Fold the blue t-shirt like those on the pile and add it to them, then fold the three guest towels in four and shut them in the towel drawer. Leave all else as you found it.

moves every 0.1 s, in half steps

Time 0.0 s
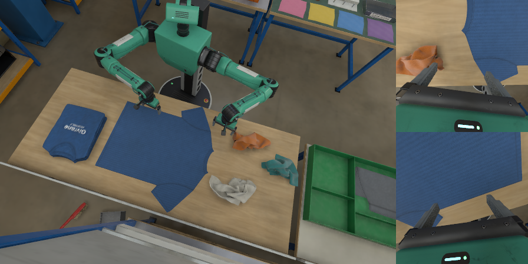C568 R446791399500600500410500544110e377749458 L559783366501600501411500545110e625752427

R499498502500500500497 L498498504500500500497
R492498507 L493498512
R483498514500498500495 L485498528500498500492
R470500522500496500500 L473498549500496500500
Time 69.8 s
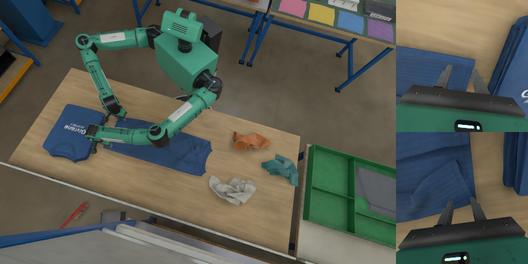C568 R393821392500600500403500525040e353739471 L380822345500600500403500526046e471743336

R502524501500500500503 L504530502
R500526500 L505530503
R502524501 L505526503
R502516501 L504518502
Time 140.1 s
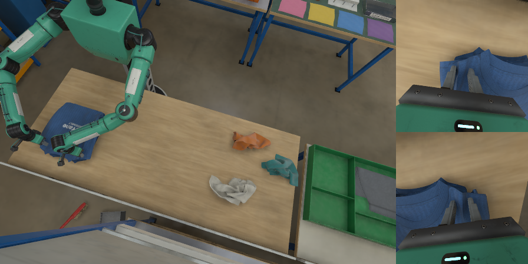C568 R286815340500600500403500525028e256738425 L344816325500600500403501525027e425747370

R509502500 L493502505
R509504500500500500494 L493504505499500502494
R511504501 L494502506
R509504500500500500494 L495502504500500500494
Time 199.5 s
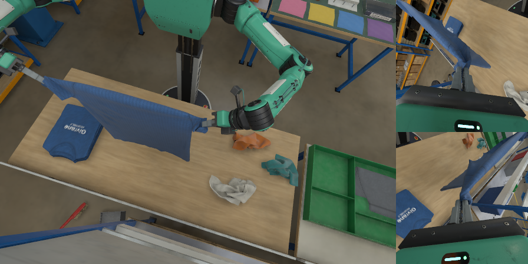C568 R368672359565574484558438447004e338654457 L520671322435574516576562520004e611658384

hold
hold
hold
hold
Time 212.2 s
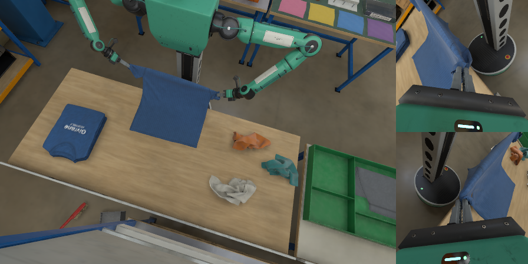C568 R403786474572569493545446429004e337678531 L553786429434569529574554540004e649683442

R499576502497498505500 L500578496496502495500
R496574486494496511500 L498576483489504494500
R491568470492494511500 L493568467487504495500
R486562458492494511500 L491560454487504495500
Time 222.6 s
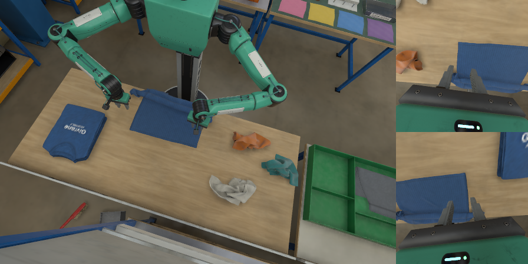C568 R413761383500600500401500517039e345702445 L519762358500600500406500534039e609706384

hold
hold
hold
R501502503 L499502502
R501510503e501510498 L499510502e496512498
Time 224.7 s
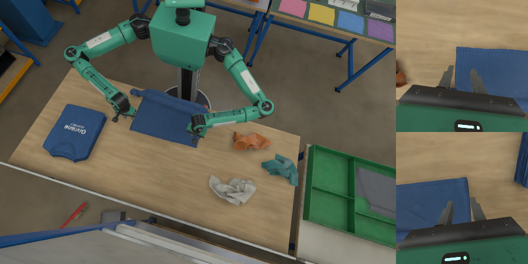C568 R413799384500600500401500517039e345737446 L519800359500600500406500534039e609741385

R499530502e501538498 L499528502e497540496
R501516503e502524496 L499516502e497526496
R501504503
hold
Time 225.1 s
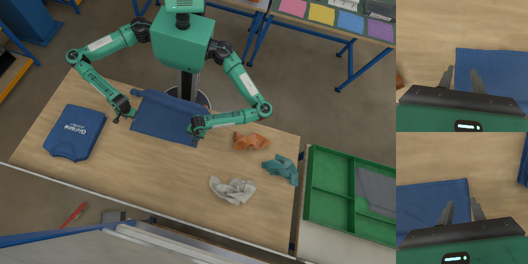C568 R413802384500600500401500517039e345743446 L519803358500600500406500534039e609747384

hold
hold
hold
R502508496 L498510499500498500500
R503520490500502500500 L496520498
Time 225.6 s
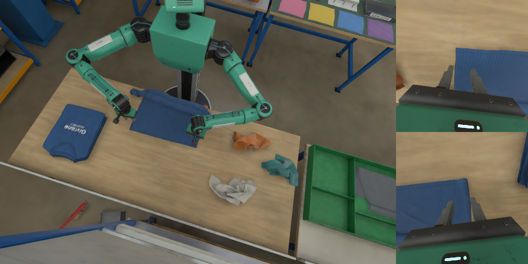C568 R413803383500600500401500517039e345743445 L519804358500600500406500533039e609747384

R503530486 L493530496500496500500
R504538484500504500500 L490538493498494499500
R504546484 L492544493498494499500
R505550487497504501500 L491548495500494500500
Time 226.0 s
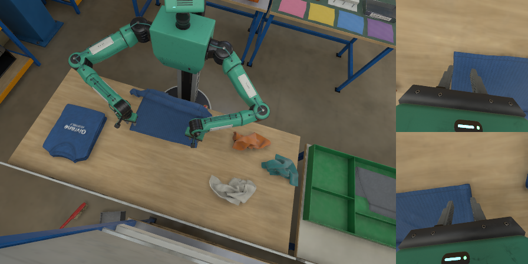C568 R414811379500600501402500519039e348747443 L517812357500600500405500530039e606751384

R504550488497504501500 L495552497500492500500
R501550494500504500500 L496552498500492500500
R501550498 L498550499
R502546501e509518496 L500544500
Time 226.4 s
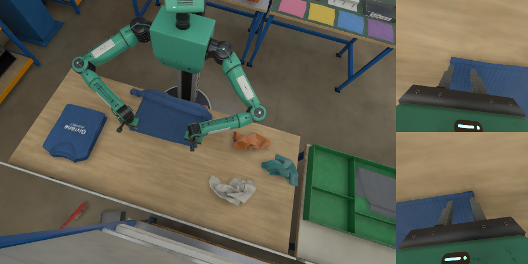C568 R414822377500600501402500522039e350753442 L516824356500600501403500525039e604756384

R501536503e506512497 L501536503
R499524502 L501524503
R499514502 L501512503
hold
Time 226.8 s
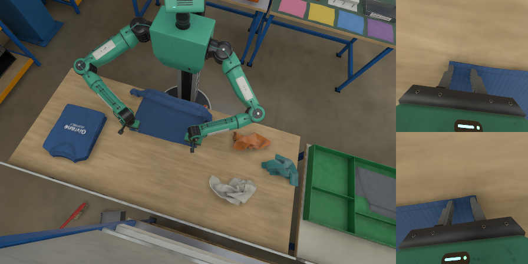C568 R414829377500600500402500522039e351755441 L516830356500600501403500525039e603759385

hold
R501498503498500499497
hold
hold
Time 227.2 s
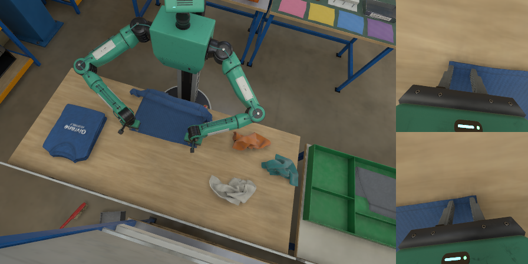C568 R414829378500600500402500522036e351755442 L516830356500600500403500525039e604759385

L500500500
R499500502 L500502500
R499502502 L499504502
R499504502500500500503 L501504503
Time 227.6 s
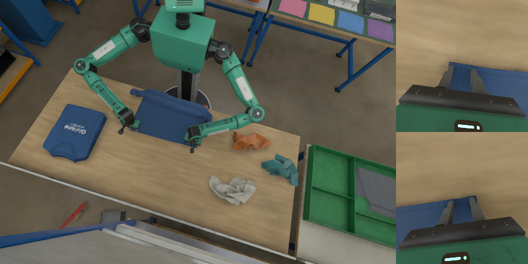C568 R414829378500600500402500522036e351755442 L516831356500600500403500525039e603759385

R501506503 L501504503
R501504503 L501504503498500499497
R501504503500500500497 L499504502498500499508
L499504502
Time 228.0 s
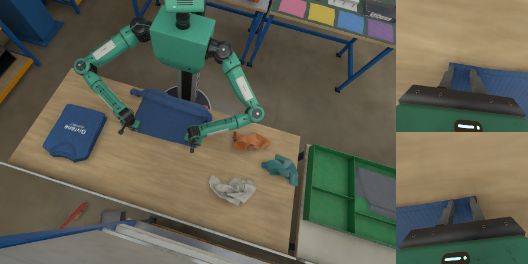C568 R414830378500600500402500522036e351755442 L516832356501600500403501525037e603760385

R501504503 L499506502
hold
hold
hold
R502504501500500500496 L499504502500500500495
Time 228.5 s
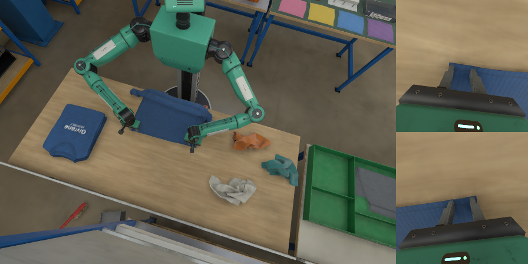C568 R414830377500600499402500522036e351756442 L516832356500600500403500525035e603760385

R504504500 L496504503
R506504501502500501494 L496504503500500500494
R508504502 L494504503
R509504500500500500495 L494504503501500498495
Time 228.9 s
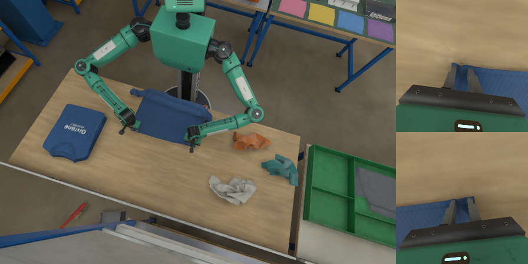C568 R415830377499600500402499522021e352756441 L515832356500600499403500525021e603760385

R509504500 L493504505
R509504500501500498494 L493504505500500500494
R509504500
R508504502500500500495 L495504504502500501495
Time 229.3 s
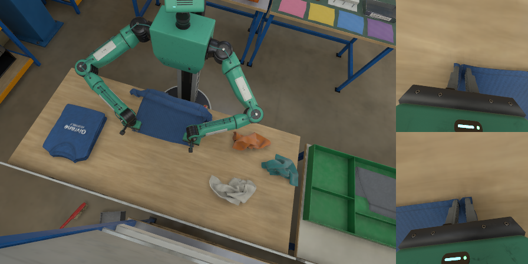C568 R417830377500600500402500522015e352756440 L514832357500600499403500525015e602760384

R508504502 L493504505
R508504502500500500495 L493504505500500500495
R509504500501500498495 L494506503500500500495
L495506504
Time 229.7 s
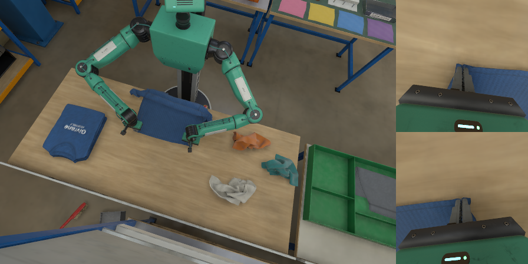C568 R418830377500600500402500522003e353756439 L513832357500600500403500525002e601761384

hold
L498504504
hold
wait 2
R503490504497500501500 L500490504498500499500
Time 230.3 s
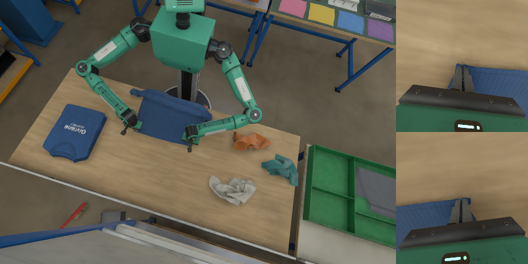C568 R418830377500600500402500522003e353757439 L513831357500600500403500525002e600761383

R502474508495502502500 L501472507496500500500
R502454513493502501500 L501452510492500502500
R502438517492504502500 L504438514491500504500
R505430521489504503500 L506430519489500503500
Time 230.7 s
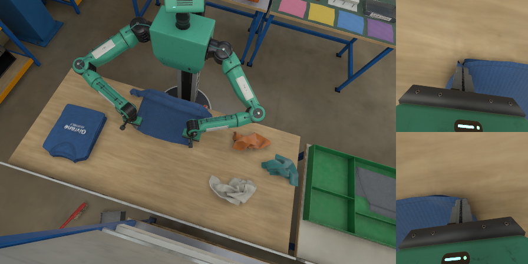C568 R419819379498600494403500524003e350753441 L513821359498600494403500525002e603758384

R506428523489502503500 L506428522489500503500
R508430532489502503500e484470512 L508430527490500501500
R510432535489502503500e484470512 L509434534490500501500
R510434540490500501500e486472513 L510434540489500503500
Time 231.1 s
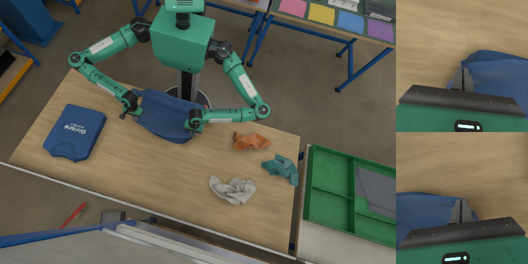C568 R420806385496599486403500526003e346747445 L514807364497599486403500525002e608752385

R511436542490498501500e485472515 L511436542489500503500
R511436542491500504500 L511436542490500501500
R510434540491500504500 L509434539490500501500
R509432534490500501500 L508434532490500501500e508468498
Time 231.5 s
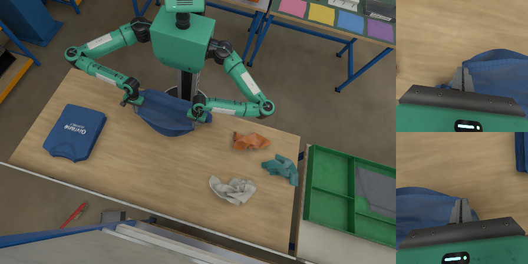C568 R422792393494597478403500525003e344741447 L517793373495597478403500525002e612747387

R507428529492500502500 L506428523492500502500
R506424522492500502500 L503424520492500502500
R506424519495500502500 L505424516493500501500
R503422515495500502500 L504424514493500501500
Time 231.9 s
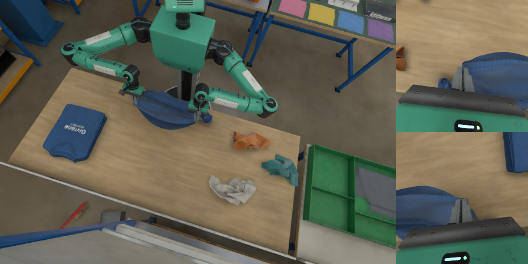C568 R424774399493596472403500525003e343734447 L518775377493595471403500525002e613739386

R502422513494500503500 L502422513495500502500
R503422511494500503500 L501422510495500502500
R503422506493500501500 L502422505493500501500
R501420503493500501500e504452497 L499422502492500502500e493450492
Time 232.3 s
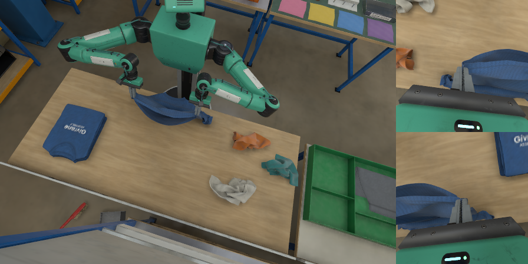C568 R424759400491594467403500525003e343725446 L518760378492594467403501525002e611731384

R500422500494500503500e505450496 L498422499494500503500e496434498
R499424497494500503500 L498426495495500502500e497438501
R498432495493500501500e504454502 L497432494493500501500e496446503
R498446492e501452510 L497446494495500502500e500454504
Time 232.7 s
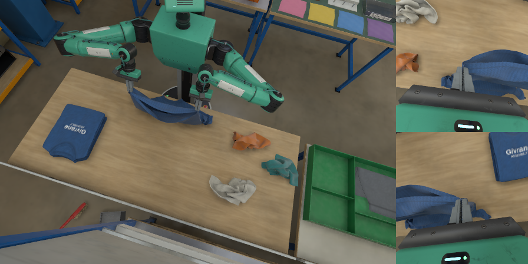C568 R424741399490592462403500525003e344714446 L517743376490592462403500525002e611718384

R498462495497500501500e503464506 L498460495497500501500e500468504
R499478497497500501500 L501478498497500501500
hold
hold
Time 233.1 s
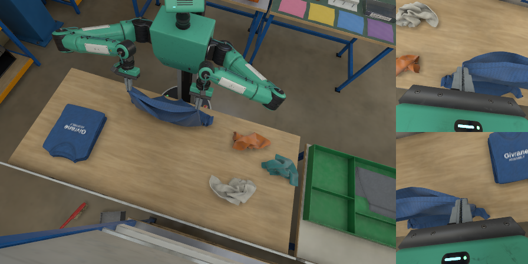C568 R424738398490591461403500525003e344710447 L517739376490591461403500525002e611714385

hold
hold
hold
R499494506 L502494501
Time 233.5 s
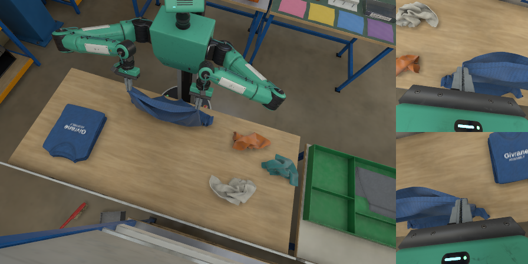C568 R424738398490591461403500525003e344710447 L517739376490591461403500525002e611714385

R496490507499500502500 L504490500
R493484508497500501500 L508484502497500501500
R492478511497500501500 L510480503
R491476513497500501500 L512476502497500501500
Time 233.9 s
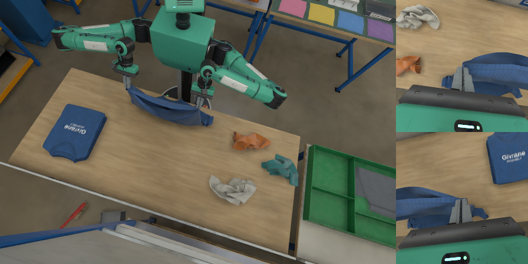C568 R422735400489591459403500525003e344708449 L519736375490591459403500525002e612713386

R492476511497500501500 L511478501496500500500
R493482508497500501500 L509482500
R494488506 L506486501
hold
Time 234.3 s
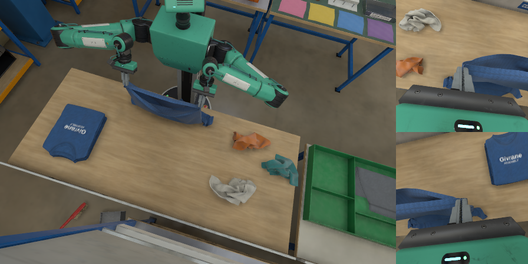C568 R421731401489590458403500525003e343707451 L521732375489590458403500525002e614712387

R501496503
hold
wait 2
L501498503
R500492504e500494500 L501492503e502496501
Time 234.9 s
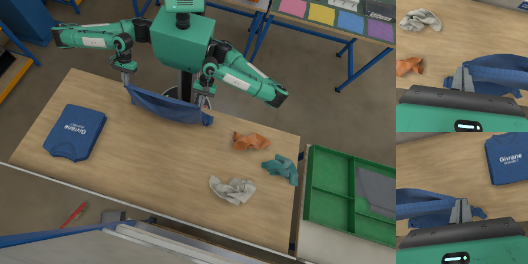C568 R421731401489590458403500525003e343707451 L521732375490590458403501525002e614711387

R500484504e500486500 L501484503e502486501
R501476503e500478500 L501476503e500478500
R501468503e501472498 L501468503e500472500
R499460502e501468498 L501460503e498468499
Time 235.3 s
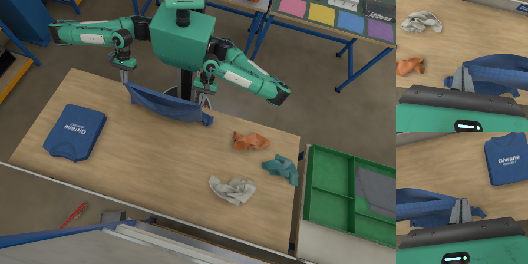C568 R421725401489590458403500525003e343702451 L521726375490590458403500525002e614707387

R499456502e501464498 L501454503e496464498
R501458503e501464498 L499456502e497464496
R501460503e501464498 L499460502e498466499
R501468503e499470497 L501468503e500470500
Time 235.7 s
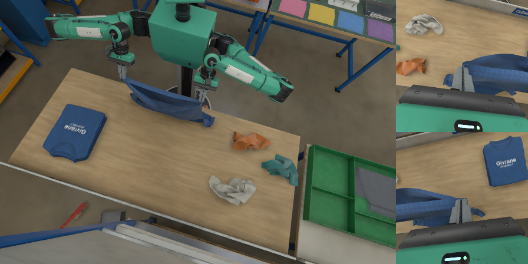C568 R421716401489590458403500525003e343694451 L521717375490590458403500525002e613698387

R501468503e499470497 L501468503e501470498
R501462503e498464499 L501462503e500464500
R500460504e500464500 L501460503e500464500
R500462504e500468500 L501462503e499466497
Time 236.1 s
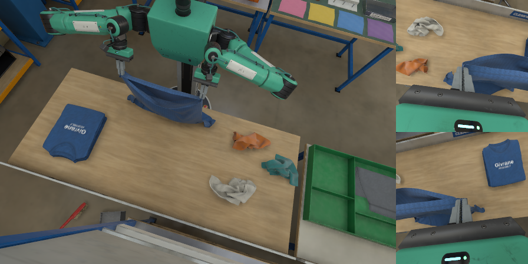C568 R421709401489590458403500525003e343686451 L521711375490590458403500525002e613691387

R501462503e499466497 L501462503e501466498
R499460502e501462498 L501460503e500462500
R499460502e500462500 L501460503e500464500
R501460503e501464498 L501460503e498466499
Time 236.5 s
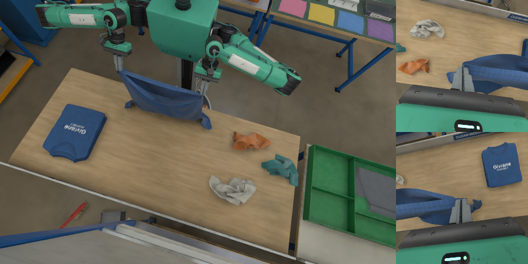C568 R421700401489590458403500525003e343678451 L521701375490590458403500525002e614683387

R501464503e501466498 L500462504e498466499
R501466503e499470497 L501466503e500468500
R500464504e499468497 L499466502e501468498
R500458504e500462500 L499458502e499462497
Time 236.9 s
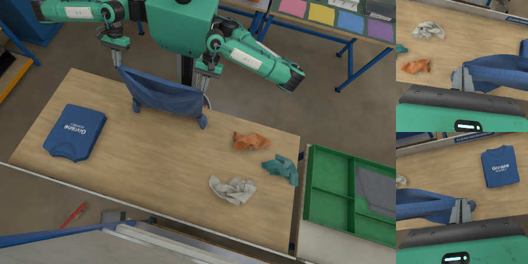C568 R421693401489590458403500525003e343670451 L521695375490590458403500525002e614675387

R501458503e500460500 L500456504e498462499
R501464503e501466498 L502464505e500468500
R501464503e499468497 L501464503e500468500
R501462503e499468497 L500462500e501466498
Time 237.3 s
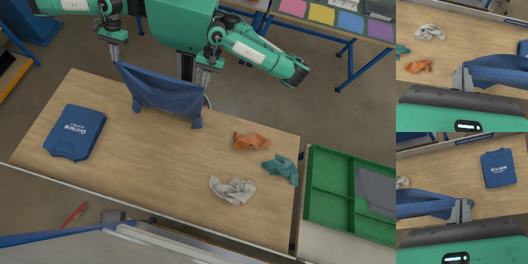C568 R421685401489590458403500525003e343662451 L521687375490590458403500525002e613667387

R501462503e499466497 L501462503e501466498
R500462504e500462500 L500462504e500464500
R500462504e500464500 L500462504e500466500
R500464504e501468498 L501464503e498470499
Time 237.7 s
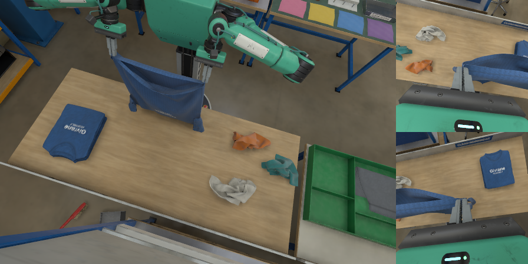C568 R421676401489590458403500525003e343654451 L521678375489590458403500525002e613659387

R501466503e499470497 L501466503e501470498
R499464502e499466497 L501462503e501466498
R501456503e501460498 L501456503e500460500
R501460503e501464498 L501460503e500464500
